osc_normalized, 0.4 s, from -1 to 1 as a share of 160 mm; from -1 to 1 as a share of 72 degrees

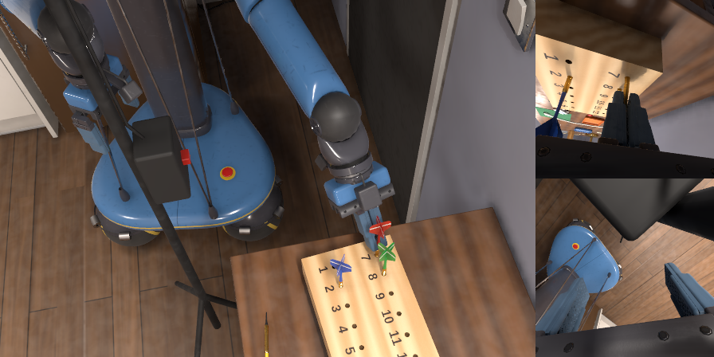R 454 79 224, 0 1 -100, 92 -39 0, 94. L 639 506 105, 55 25 -80, -41 91 1, 6. Camera 1105 421 1053, -53 -8 -84, 0 100 -10

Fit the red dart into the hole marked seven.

[0.000, 0.000, 0.000, 0.000, 0.000, 0.000, -1.00, 0.002, -0.003, -0.135, 0.000, 0.000, 0.000, 0.86]
